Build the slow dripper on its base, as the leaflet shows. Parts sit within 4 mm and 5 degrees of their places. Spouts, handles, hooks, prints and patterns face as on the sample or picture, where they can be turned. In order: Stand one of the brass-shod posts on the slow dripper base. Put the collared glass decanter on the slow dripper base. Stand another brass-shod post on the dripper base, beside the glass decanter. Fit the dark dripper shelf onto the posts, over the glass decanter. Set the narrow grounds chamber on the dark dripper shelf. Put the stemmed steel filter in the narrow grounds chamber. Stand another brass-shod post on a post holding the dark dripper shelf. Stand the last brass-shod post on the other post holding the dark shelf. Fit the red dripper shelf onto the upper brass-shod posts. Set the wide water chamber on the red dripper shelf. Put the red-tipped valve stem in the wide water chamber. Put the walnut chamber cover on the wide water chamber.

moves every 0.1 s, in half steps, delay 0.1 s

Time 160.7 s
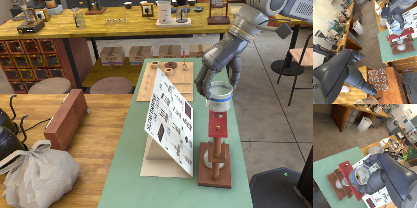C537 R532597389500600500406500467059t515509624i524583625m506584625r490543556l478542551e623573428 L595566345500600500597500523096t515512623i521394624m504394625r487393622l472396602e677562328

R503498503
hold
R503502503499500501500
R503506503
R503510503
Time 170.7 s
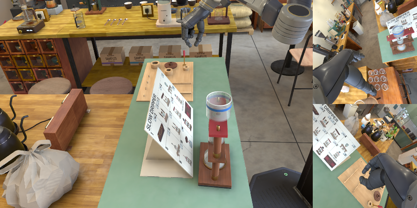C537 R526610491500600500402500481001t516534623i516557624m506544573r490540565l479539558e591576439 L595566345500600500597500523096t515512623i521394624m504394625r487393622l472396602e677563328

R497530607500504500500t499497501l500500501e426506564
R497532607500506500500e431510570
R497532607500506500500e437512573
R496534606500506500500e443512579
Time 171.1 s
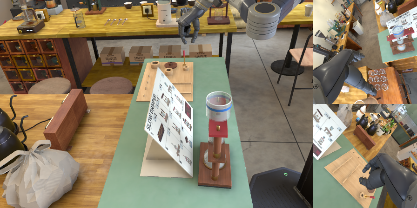C537 R524617517500600500401500485007t515531624i516563626m506544575r490540566l479539559e571578457 L595566345500600500597500523096t515512623i521394624m504394625r487393622l472396602e677563328

R494538605501506501500e451514582
R497544602501506501500
R497548596500506500500
R498554585500506500500
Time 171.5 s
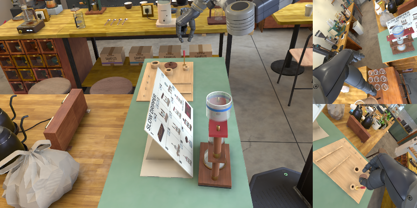C537 R523626540500600500401500489007t515531624i516563626m506544575r490540566l479539559e562582475 L595566345500600500597500523096t515512623i521394624m504394625r487393622l472396602e677563328

R498554568e487520556
R500544538
R501530513
R501518501501502501500
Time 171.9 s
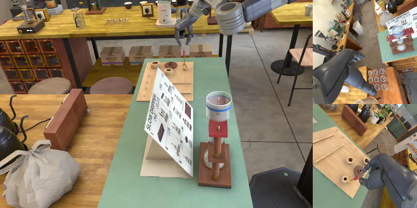C537 R522637552500600499400500491007t515531624i516563626m506544575r490540566l479539559e560586484 L595566345500600500597500523096t515512623i521394624m504394625r487393622l472396602e677563328

R503508500
R503504500
hold
hold
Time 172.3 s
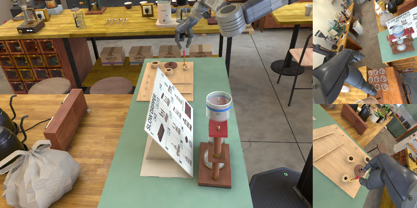C537 R522639551500600500400500492007t515531624i516563626m506544575r490540566l479539559e561587483 L595566345500600500597500523096t515512623i521394624m504394625r487393622l472396602e677563328

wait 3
R503498500
hold
R501500499
hold
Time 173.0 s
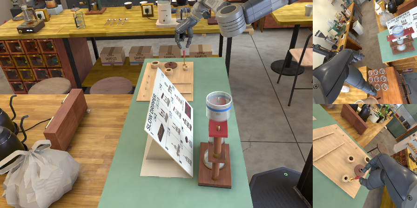C537 R523639551500600500400500492007t515531624i516563626m506544575r490540566l479539559e561587483 L595566345500600500597500523096t515512623i521394624m504394625r487393622l472396602e677563328

hold
hold
R504508504
R504516507
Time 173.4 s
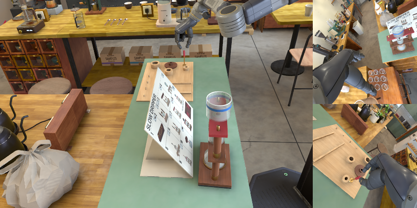C537 R523640551500600500400500492007t515531624i516563626m506544575r490540566l479539559e561588483 L595566345500600500597500523096t515512623i521394624m504394625r487393622l472396602e677563328

R504526507500498500500
R504530504
R503528503e501508504
R503520503
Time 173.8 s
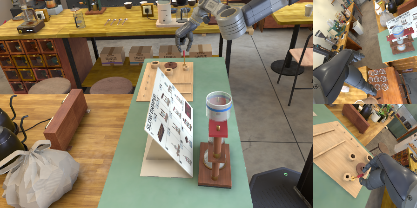C537 R523646552500600500400500491007t515531624i516563626m506544575r490540566l479539559e561590484 L595566345500600500597500523096t515512623i521394624m504394625r487393622l472396602e677563328

R501510501
R503504500
hold
hold
Rt500504500i500495500
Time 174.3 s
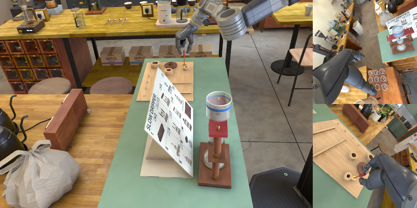C537 R523647552500600500400500491007t515531624i516563626m506544575r490540566l479539559e562591484 L595566345500600500597500523096t515512623i521394624m504394625r487393622l472396602e677563328

Rt500505500i500494500
Rt500505500i500494500
Rt500505500i501494500
Rt500501500i500497500
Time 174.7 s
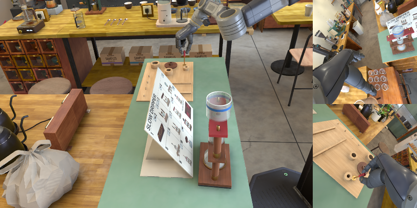C537 R523647552500600500400500491000t515535625i516557626m506544575r490540566l479539559e562591484 L595566345500600500597500523096t515512623i521394624m504394625r487393622l472396602e677563328

Rt501504499i501494498m500500498r500500499l500500499
Rt501506498i501493497m500500497r500500497l501500497
Rt501509498i501492498m500500497
Ri501493498m500500497r500500497l501500497
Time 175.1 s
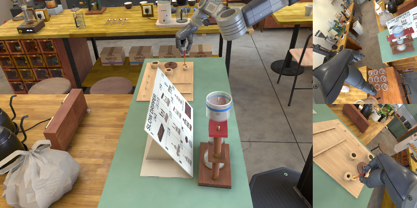C537 R523647552500600500400500491000t515535625i516556626m506544572r490540564l479539557e562591484 L595566345500600500597500523096t515512623i521394624m504394625r487393622l472396602e677563328

Rt500507498m500500497r500500497
Ri501492497m500500497l500501498
R501498501
R501484501t501507498m500500497r500501499l500501499
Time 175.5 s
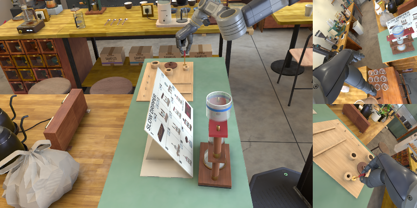C537 R523647552500600500400500491000t514535625i516556626m506544569r490540561l479540555e562591484 L595566345500600500597500523096t515512623i521394624m504394625r487393622l472396602e677563328

R501468501
R501452499
R503438492t502508498i501493498r500501499e493470490
R504432469499498499500e497464470
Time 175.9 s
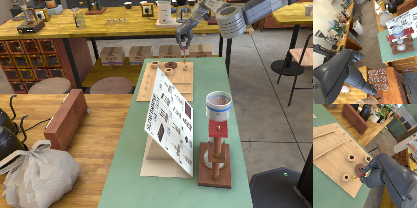C537 R523638551500600500400500491000t514535625i516556626m506544566r490541560l479540554e561587483 L595566345500600500597500523096t515512623i521394624m504394625r487393622l472396602e677563328

R504432446e506468451
R506436425500496500500e517474434
R507440411500494500500e528478422
R507446405500494500500e535478420
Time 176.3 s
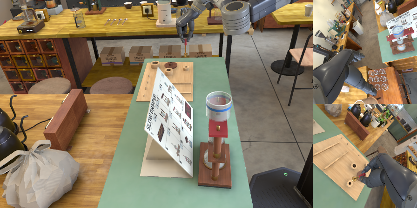C537 R524625538500600500401500489000t515536625i516556626m506544566r490541559l479540554e562582474 L595566345500600500597500523096t515512623i521394624m504394625r487393622l472396602e677563328

R508450404500494500500e542478422
R507452403499494499500e549482424
R507456403499494499500e556484425
R507458403500494500500e561486431
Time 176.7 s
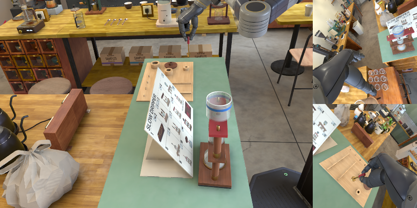C537 R525613514500600500401500484000t515536625i516556626m506544566r490541559l479540554e575576452 L595566345500600500597500523096t515512623i521394624m504394625r487393622l472396602e677563328

R507458403500494500500e566488435
R509460401497494500500e567486443
R507460400497494500500e568488450
R507462400500492500500e571492455
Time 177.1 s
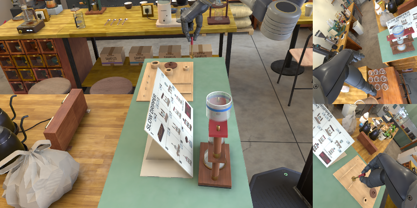C537 R526605494500600500402500480000t515536625i516556626m506544566r490541559l479540554e586574442 L595566345500600500597500523096t515512623i521394624m504394625r487393622l472396602e677563328

R507464400500492500500e570492461
R507464400500494500500e569492468
R507464400499494499500e564494472
R507464400499494499500e559496478
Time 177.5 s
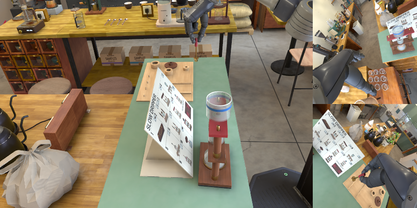C537 R528597468500600500403500474000t515536625i516556626m506544566r490541559l479540554e605572431 L595566345500600500597500523096t515512623i521394624m504394625r487393622l472396602e677562328

R507464400499494501500e553496483
R507464400499494501500e550494486
R507466400500494500500e538492491
R507466400500492500500e530490494
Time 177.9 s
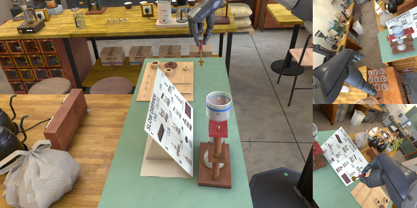C537 R529589446500600500405500470000t515536625i516556626m506544566r490541559l479540554e616571428 L595566345500600500597500523096t515512623i521394624m504394625r487393622l472396602e677562328

R509468398499492501500e530488494
R509468398499494501500
R509468398499494499500
R507470397499494499500
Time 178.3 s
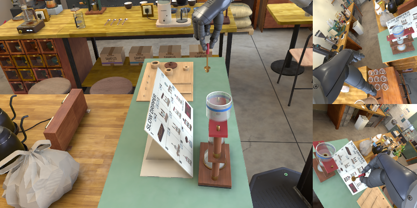C537 R530582422500600500406500465000t515536625i516556626m506544566r490541559l479540554e620568427 L595566345500600500597500523096t515512623i521394624m504394625r487393622l472396602e677563328

R507472397499494501500e504482499
R509474398499494501500e501476499
R509478401499494501500e492478500
R507488417499494501500
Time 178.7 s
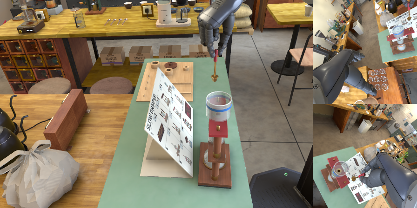C537 R532577399500600500408500461000t515536625i516556626m506544566r490541559l479540554e620564427 L595566345500600500597500523096t515512623i521394624m504394625r487393622l472396602e677562328

R506498434
R503512459499498499500
R502526482499498499500
R503546497
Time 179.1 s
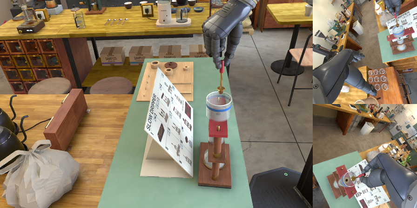C537 R532579389501600500409501459000t515536625i516556626m506544566r490541559l479540554e618564428 L595566345500600500597500523096t515512623i521394624m504394625r487393622l472396602e677562328

R503558503e517538500
R503550506e514530500
R501534504e507522502
R503518503e501514501
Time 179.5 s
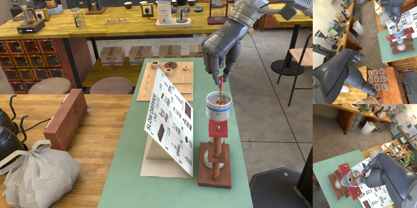C537 R532589389500600500409500459000t515536625i516556626m506544566r490541559l479540554e620570428 L595566345500600500597500523096t515512623i521394624m504394625r487393622l472396602e677563328

R503508503e503502500
R503502503
hold
Rt503507498i501493498
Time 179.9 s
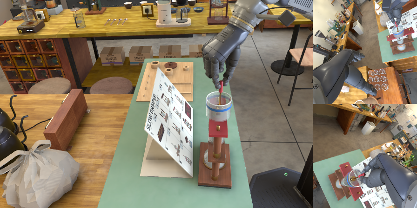C537 R532591388500600500409500459000t515536625i516556626m506544566r490541559l479540554e621571428 L595566345500600500597500523096t515512623i521394624m504394625r487393622l472396602e677563328

hold
hold
hold
R501498504
